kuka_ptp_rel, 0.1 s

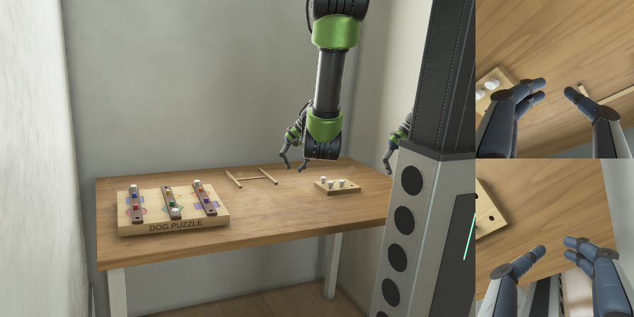R joints 24 -13 116 41 -105 93, 374 -276 103, 0 0 -100, -29 -96 0, 27, tips 0 -22 145, 12 21 146, -12 22 146. L joints -28 10 91 -40 -93 -103, 515 71 97, 0 0 -100, 58 81 0, 28, tips 0 23 145, 12 -22 146, -12 -22 147. Torso joints 716. Base. Camera -714 706 563, 90 -30 -31, -30 -95 4

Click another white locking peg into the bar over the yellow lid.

R: GRIP(27.1)
L: PTP_REL {A1 -2.34, A2 1.89, A3 -3.11, A4 -0.11, A5 -0.56, A6 2.57}
